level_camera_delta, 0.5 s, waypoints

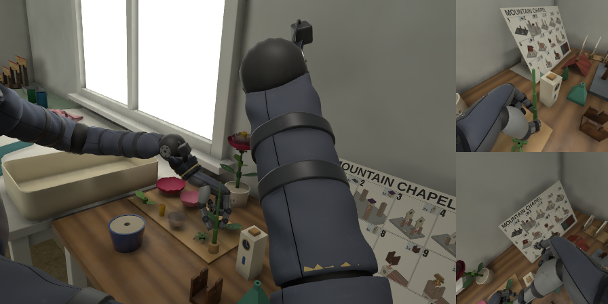R 122 171 478, -17 63 76, 94 32 -6, 72, tips 15 -12 123, 15 106 124, 6 44 74, -10 40 67, -22 39 60. L 15 419 614, 13 84 -53, -97 0 -23, 6, tips 15 -31 124, 16 -61 125, 7 -44 74, -10 -40 66, -21 -39 60. Camera 503, 4 35 94, 99 -11 0

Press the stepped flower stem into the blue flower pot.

R499500500500500500499t500500500i500500500m500500500r500500500l501500501 L501499500499499500494t499495500i501509500m500500500r500500501l500500500
